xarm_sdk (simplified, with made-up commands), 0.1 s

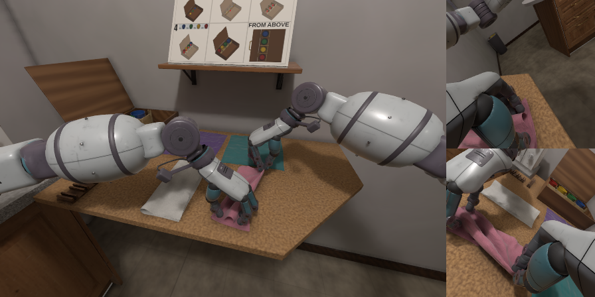R 752 -34 960, 1 -6 -100, 6 100 -6, 0, tips 21 46 154, 31 62 155, 6 61 155. L 563 51 921, 3 -1 -100, 7 100 -1, 39, tips 20 -31 152, 30 -90 154, 5 -90 154. Base. Head 10 32. Camera 247 15 1327, 84 14 -52, 17 -99 0
right.set_servo_cartesian([751.7, -34.3, 959.8, -176.4, 0.7, 176.6])
right.set_gripper_position(0)
right.move_thumb(20.9, 46.5, 153.7)
right.move_index(31.2, 61.8, 154.7)
right.move_middle(6.1, 60.8, 154.6)
left.set_servo_cartesian([563.4, 51.5, 920.5, -179.5, 1.5, 176.0])
left.set_gripper_position(280)
left.move_thumb(19.9, -30.6, 152.3)
left.move_index(29.5, -90.0, 154.3)
left.move_middle(5.5, -90.4, 154.4)
base.move(0.0, 0.0, 0.0)
head.move(9.7, 31.5)

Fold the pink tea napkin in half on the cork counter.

right.set_servo_cartesian([754.3, -39.9, 949.1, -176.3, 0.8, 176.6])
right.move_thumb(22.6, 63.3, 147.9)
right.move_index(29.5, 50.8, 150.6)
right.move_middle(6.2, 56.1, 151.7)
left.set_servo_cartesian([562.8, 52.1, 918.5, -179.7, 1.3, 176.0])
left.set_gripper_position(293)
left.move_thumb(21.5, -28.7, 153.0)
left.move_index(29.8, -90.0, 154.4)
left.move_middle(5.6, -90.1, 154.0)
head.move(9.6, 31.5)
